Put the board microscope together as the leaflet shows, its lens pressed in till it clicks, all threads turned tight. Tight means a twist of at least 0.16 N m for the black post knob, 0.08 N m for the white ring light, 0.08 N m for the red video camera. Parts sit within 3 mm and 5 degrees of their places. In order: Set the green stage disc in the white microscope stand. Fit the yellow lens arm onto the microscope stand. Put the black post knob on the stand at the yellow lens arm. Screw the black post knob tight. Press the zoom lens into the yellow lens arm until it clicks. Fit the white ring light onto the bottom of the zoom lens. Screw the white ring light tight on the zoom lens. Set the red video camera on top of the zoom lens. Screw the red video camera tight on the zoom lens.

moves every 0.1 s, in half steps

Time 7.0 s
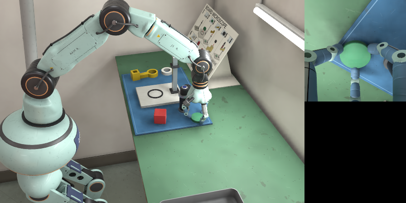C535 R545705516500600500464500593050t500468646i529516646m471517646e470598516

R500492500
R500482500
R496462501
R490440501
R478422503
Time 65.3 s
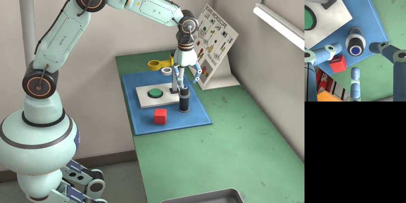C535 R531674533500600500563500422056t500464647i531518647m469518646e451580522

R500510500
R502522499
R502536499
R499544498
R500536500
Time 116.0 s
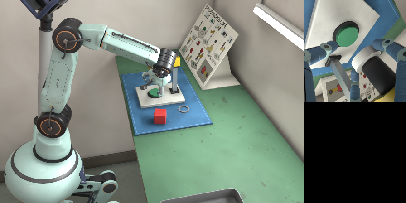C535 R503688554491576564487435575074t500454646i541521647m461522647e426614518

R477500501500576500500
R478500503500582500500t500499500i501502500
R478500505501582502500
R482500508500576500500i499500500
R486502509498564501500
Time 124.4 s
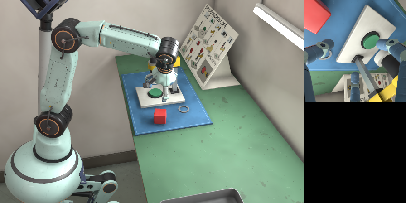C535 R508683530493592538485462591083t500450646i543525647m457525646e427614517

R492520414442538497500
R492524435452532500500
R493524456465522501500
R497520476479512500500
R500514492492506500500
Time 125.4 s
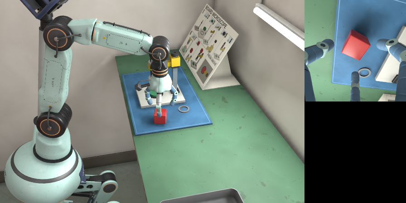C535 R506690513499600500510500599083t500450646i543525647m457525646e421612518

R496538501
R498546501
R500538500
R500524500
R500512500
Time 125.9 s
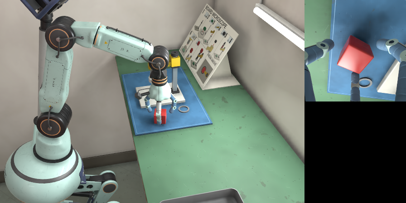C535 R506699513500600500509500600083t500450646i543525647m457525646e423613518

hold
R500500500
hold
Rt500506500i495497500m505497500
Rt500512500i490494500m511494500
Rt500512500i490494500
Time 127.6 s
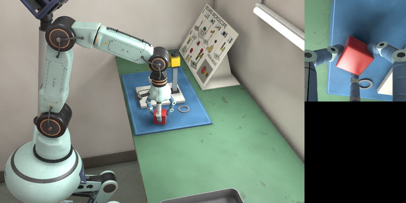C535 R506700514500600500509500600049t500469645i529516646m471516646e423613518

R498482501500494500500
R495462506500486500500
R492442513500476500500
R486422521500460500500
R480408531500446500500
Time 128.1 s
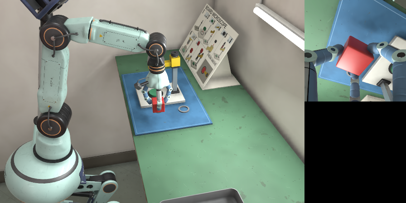C535 R503685517500600500484500599049t500469645i529516646m471516646e418612518

R477402541500436500500i481492493
R477402547501428502500
R481408552501424502500
R484414557500424500500
R489418566500422500500
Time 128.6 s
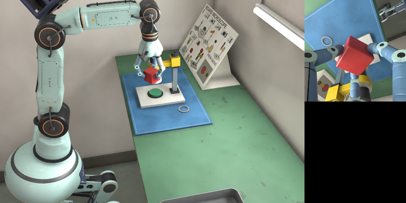C535 R498662529500600499429501571049t500469645i529516646m471516646e413611517

R497424570500420500500
R505432576501422502500
R509438581501424502500
R511450582500430500500
R512466572500440500500
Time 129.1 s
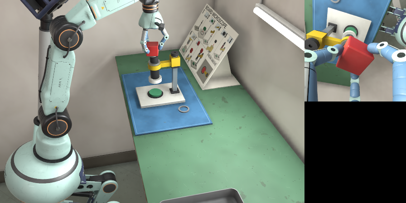C535 R499642553501600498400501499049t500469645i529516646m471516646e424614521

R510484551503456501500
R508500533503472501500
R503506516502486499500
R500508506500494500500
R500506500500498500500
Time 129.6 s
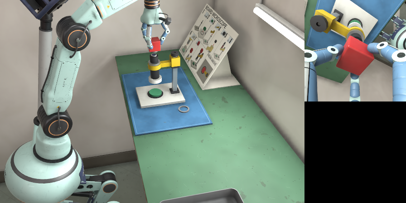C535 R500643559500600499402500479049t500469645i529516646m471516646e430616524

hold
Ri481493493
hold
hold
R497506499501502497500
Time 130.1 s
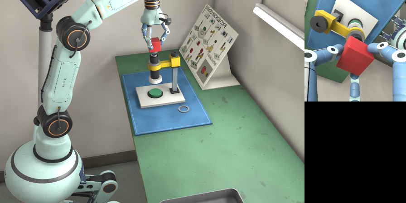C535 R500643559501600499402501480049t500469645i529516646m471516646e430616524

R494514495503502497500
R494514495
R497512499
R501510502
R501508502500502500500
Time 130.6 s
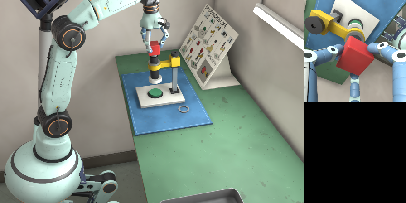C535 R500647559502600500402502480049t500469645i529516646m471515646e426614522

R500504500500514500500
R500502500500530500500
R501500502500550500500t500510497m519493493
R501500502501570502500
R501500502503590501500
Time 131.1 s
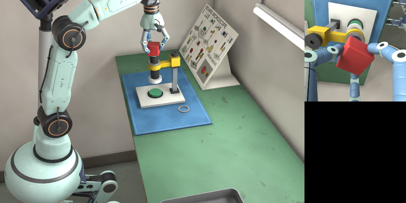C535 R500647559501600500403501526048t500470645i529516646m471515645e426614522

R501500502503606501500
R501500502503614501500
R503500503501614502500
R503500501501614502500
R504500501503614501500
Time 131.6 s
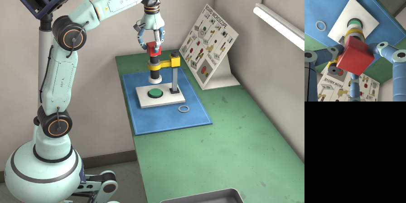C535 R500647559501600501477500597048t500470645i530516646m471516645e427614522

R504500501503614501500
R504500499503614503500
R500500500500480500500i480493493m519494494
hold
hold
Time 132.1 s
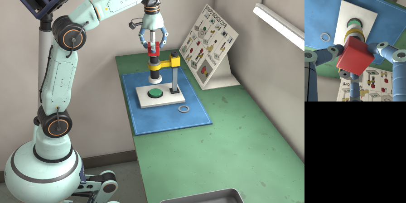C535 R500647559501600501501499600048t500470645i530516646m471516645e427614522

hold
hold
R503500501500512500500
R503500501500530500500
R503500501501552502500
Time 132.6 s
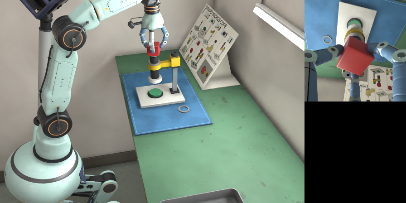C535 R500647559502600501516499599048t500470645i530516646m471516645e427614522

R502500499503570501500
R502500499503590501500
R502500499501606502500
R502500499501610502500
R501500497503612501500
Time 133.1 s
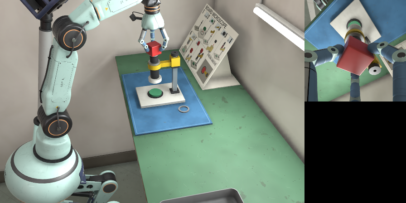C535 R501647559502600501583498555049t500469645i530516646m471516646e427614522

R501500497503612501500
R499500498503612501500i479494493
R500500500503612501500
R500500500503612501500
R500500500501612502500
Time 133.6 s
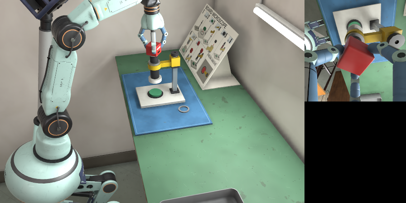C535 R500647559502600501589499454049t500470645i530516646m471516646e426614522

R500500500501612502500
R500500500503612501500
R497500499503612501500
R498500501503614501500
R498500501503612501500
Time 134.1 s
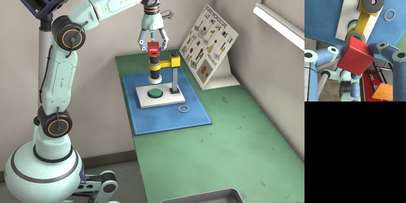C535 R500647559502600501491501400048t500470645i529517646m471516646e426614522

R498500501503612501500
R498500501503606501500
R498500501501582502500
R498500501500556500500
R499500503500530500500
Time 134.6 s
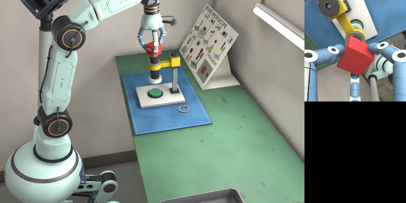C535 R500647559502600501424502435048t500470645i530517646m471516646e426614522

hold
hold
R498500501t500507498i484494495m515495495
R498500501500496500500t500502500i494498499m505498499
R498500501500492500500t500499500i501501500m499501500
R500500500500484500500t500497500i502502500m497502500
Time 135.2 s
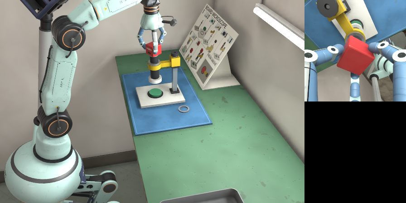C535 R500647559502600501425502434051t500469646i531517646m470516646e426614522

R500502500500460500500t500495500i504503500m496503500
R500502500500434500500t500486500i510506500m489507500
R502500499499410498500t500488501i508505500m489508500
R502500499499394498500i505503500
R502500499499388498500m498501500
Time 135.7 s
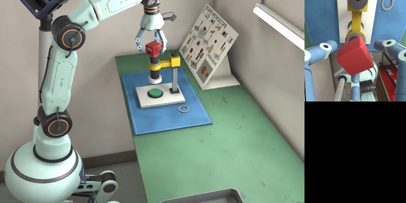C535 R500647559502600501483501402076t500455646i540523646m459524646e426614522

R503500501497386499500t500499500m501499500
R501500502497386499500
R500500500497384499500
R499498498499386498500
R500500500499386498500
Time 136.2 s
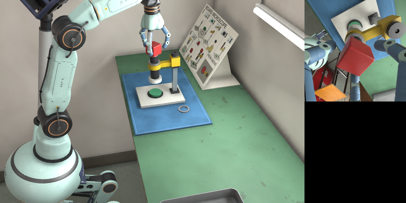C535 R500647559502600501579499439076t500454646i540523646m459524646e426614522

R500500500497386499500
R500500500497386499500
R500500500498386501500
R500500500497384499500
R501500502499386498500
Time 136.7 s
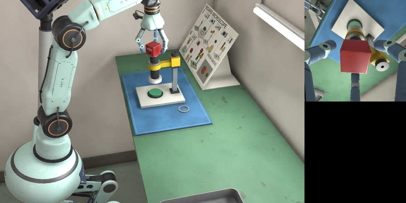C535 R500647559502600501594498533076t500454646i540523646m459524646e426614522

R498500501499386498500
R500500500497386499500
R500500500497386499500
R500500500497384499500
R500500500499386498500
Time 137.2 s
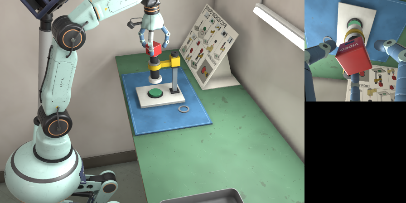C535 R500647559502600501514499599076t500454646i540523646m459524646e426614522

R500500500499388498500
R500500500497386499500
R500500500497384499500
R500500500497386499500
R500500500499388498500
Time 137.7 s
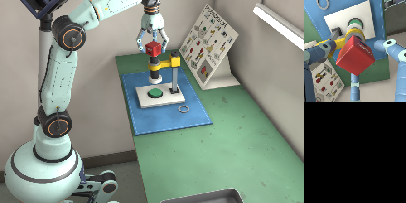C535 R500647559501600501419500558076t500454646i540523646m459524646e426614522

R500500500499390498500
R500500500499414498500
R500500500499444498500
R500500500500472500500
hold
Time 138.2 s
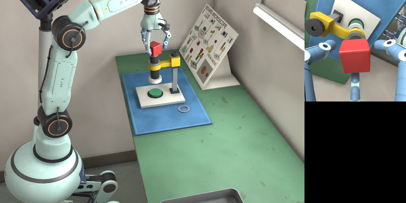C535 R500647559501600501401502483076t500454646i540523646m459524646e426614522

hold
hold
Rt500506500i495497500m505497500
Rt500512500i490494500m510494500
R500500500500504500500t500512500i490494500m510494500
R500500500500508500500t500512500i490494500m510494500
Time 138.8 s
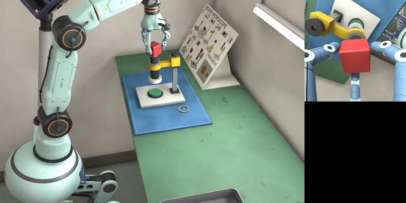C535 R500647559501600502401501484058t500464647i532518647m467519646e426614522

R500500500500520500500t500499500i491495500m510494500
R499500498500534500500t500505498i495497498m504498499
R498500501500556500500t500510497i489493496m507496497
R500500500501578502500t500516495i485490493m511494495
R500500500503594501500i486490494
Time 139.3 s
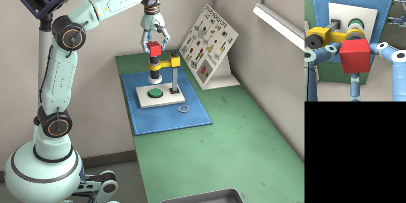C535 R500647559501600501404501528049t500465647i528517646m474515645e426614522

R500500500503606501500t500516495i484488493m512493495
R498500501501610502500m512493496
R499500503501610502500
R499500503503612501500
R500500500503612501500
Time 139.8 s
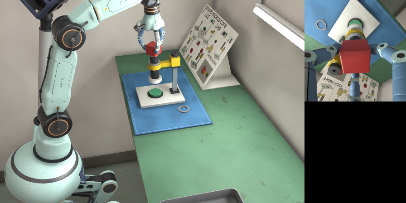C535 R500648559502600501475499597048t500466646i528518646m474514645e426614522

R500500500501610504500i485487494m512494496
R501500502501610504500
R501500502503612501500
R498500501503610501500
R500500500503612501500
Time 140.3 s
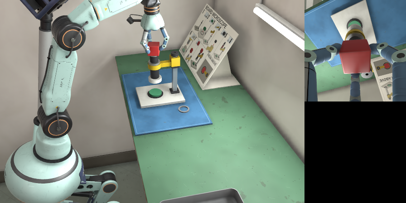C535 R500647559502600501572498569048t500466646i529517646m475515645e426614522

R501500502501610502500
R501500502501612502500i485486493m510494496
R501500502503610501500
R500500500503612501500
R502500499503612501500
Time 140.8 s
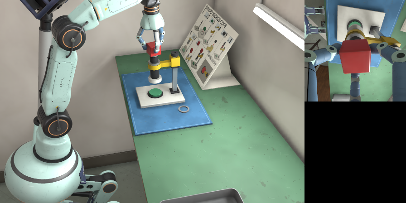C535 R500648559501600501596499471048t500466646i529517646m475514645e426614522

R502500499503610501500
R500500500503610501500
R503500501501612502500
R503500501501610502500
R502500499503610501500
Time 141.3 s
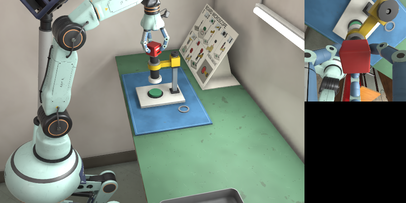C535 R500648559501600501522500403048t500466646i528517646m474514645e427614522

R502500499502612499500i486485493
R502500499501612502500
R502500499503606501500
R502500499502584499500
R500500500500556500500
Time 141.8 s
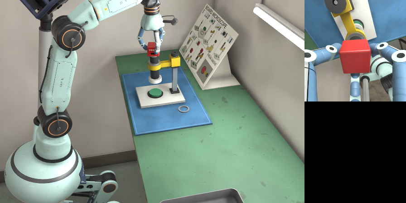C535 R500648559502600501431502427048t500466646i528517646m475514645e426614522

R500500500500528500500
hold
hold
Rt500512497i488490496m507495498
R502500499500498500500t500504499i496496499m503498499
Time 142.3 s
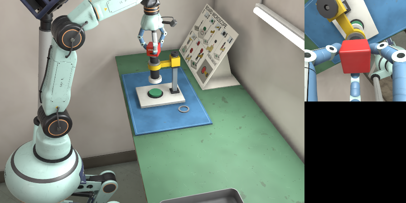C535 R500648559502600501423502436049t500466647i529517646m474514645e426614522

R502500499500492500500t500499500i501500500m499501500
R500500500500484500500t500497500i503501500m498502500
R500500500500462500500t500495500i505502500m496503500
R500500500498436501500t500488500i511505500m487508501
R500500500497410499500t500491500i512505500m488507501
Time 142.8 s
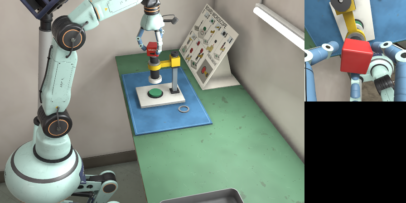C535 R500648559501600501453501412068t500456647i536522647m466520646e426614522

R501500502499394498500t500495500i510504500
R500500500499388498500i503501500
R500500500497386499500i499500500
R500500500497384499500i497499500
R500500500499386498500
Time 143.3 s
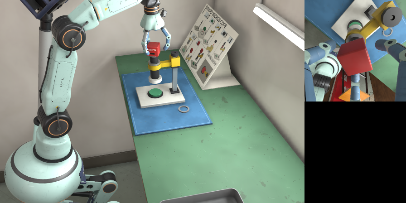C535 R500648559502600501555500417077t500454647i541524647m460523646e426614522

R500500500499386498500
R500500500497386499500
R500500500497386499500
R500500500498386501500
R500500500497386499500
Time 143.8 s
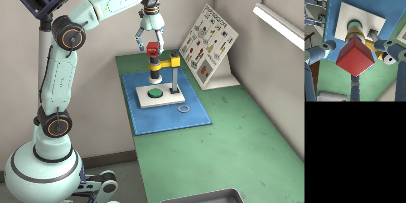C535 R500648559502600501599498511076t500454647i540523647m460523646e426614522

R502500499499388498500
R500500500499386498500
R500500500497386499500
R500500500497384499500
R500500500497386499500
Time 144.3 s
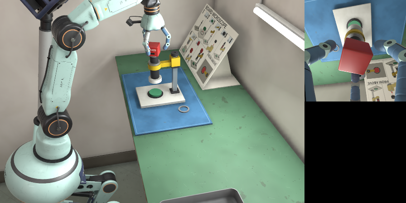C535 R500648559502600501536498593076t500454647i540523647m460523646e426614522

R500500500497386499500
R500500500499386498500
R500500500499386498500
R500500500497386499500
R500500500497386499500
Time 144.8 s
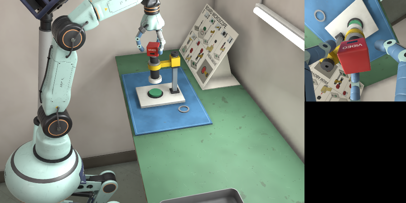C535 R500648559502600501443500582076t500454647i540523647m460523646e426614522

R500500500499386498500
R500500500499384498500
R500500500497390499500
R500500500497414499500
R500500500499446498500
